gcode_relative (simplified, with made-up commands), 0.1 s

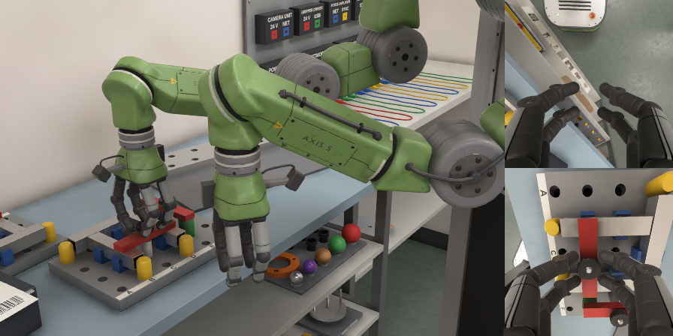R 526 -171 88, -1 0 -100, 57 -82 0, 24, tips 18 -20 146, 18 20 146, -18 20 146, -18 -19 145. L 422 112 141, 0 0 -100, -1 100 0, 24, tips 18 20 146, 18 -20 146, -18 -20 146, -18 20 146. Base. Camera 603 868 606, -24 -90 -38, -96 26 -2

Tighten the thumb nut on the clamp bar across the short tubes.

T1 G91 G1 X0.2 Y0.3 Z0.6 A0.0 B0.0 C0.0 S26.7
T1 M100 (index) 0.0 1.1 0.0
T1 M100 (middle) 0.0 1.0 0.0
T2 G91 G1 X0.0 Y0.0 Z0.0 A0.0 B0.0 C0.0 S24.3
